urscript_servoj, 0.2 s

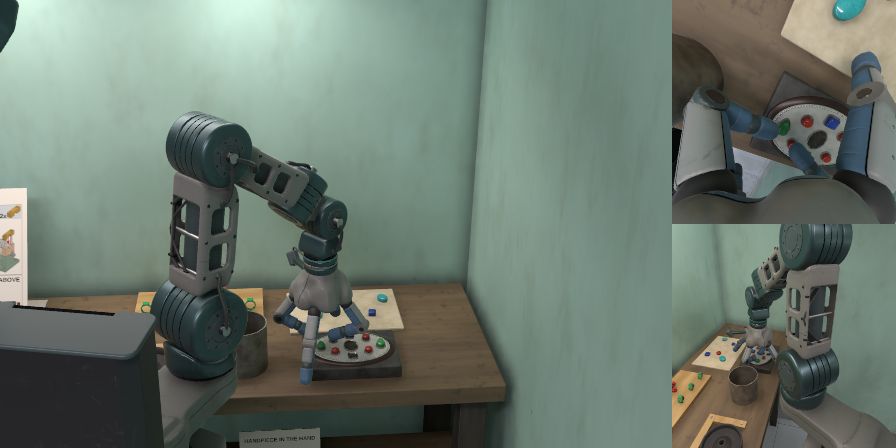R joints 18 18 0 135 -2 43 60, 444 -204 38, 4 0 -100, -9 -100 0, 23, tips 0 -21 126, 110 0 149, 0 21 125, -110 0 149. Torso joints 501. Base. Camera -1012 -436 951, 90 13 -42, 14 -99 1
servoj([0.3079, 0.3173, 0.0013, 2.3522, -0.0295, 0.7536, 1.0517])
rq_move(218)
set_thumb([0.000, -0.021, 0.126])
set_index([0.110, 0.000, 0.149])
set_middle([0.000, 0.021, 0.125])
set_ring([-0.110, 0.000, 0.149])
set_torso([0.501])
set_base([0.000, 0.000, 0.0000])

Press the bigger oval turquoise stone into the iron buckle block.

servoj([0.2804, 0.3106, 0.0334, 2.2680, -0.0274, 0.8049, 1.1160])
rq_move(212)
set_thumb([0.000, -0.023, 0.127])
set_index([0.121, 0.000, 0.140])
set_middle([0.000, 0.023, 0.127])
set_ring([-0.122, 0.000, 0.140])
set_base([0.000, 0.000, 0.0001])
